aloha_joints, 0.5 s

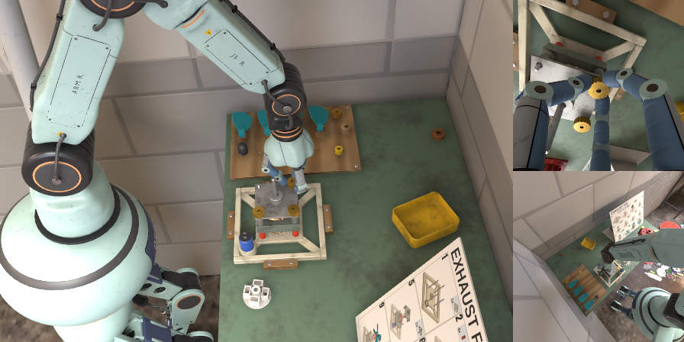R joints 6 17 123 2 32 17, 382 -45 93, 0 0 -100, 91 -41 0, 18, tips 0 -17 146, 17 4 146, -12 13 146. Torso joints 275. Base. Camera 215 -779 1035, 8 64 -77, 96 -25 -10
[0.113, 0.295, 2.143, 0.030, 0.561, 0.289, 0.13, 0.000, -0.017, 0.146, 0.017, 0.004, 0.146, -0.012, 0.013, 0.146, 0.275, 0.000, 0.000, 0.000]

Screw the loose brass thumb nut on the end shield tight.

[0.117, 0.292, 2.147, 0.041, 0.558, 0.704, 0.02, 0.000, 0.000, 0.137, -0.012, 0.001, 0.130, 0.004, -0.009, 0.131, 0.275, 0.000, 0.000, 0.000]
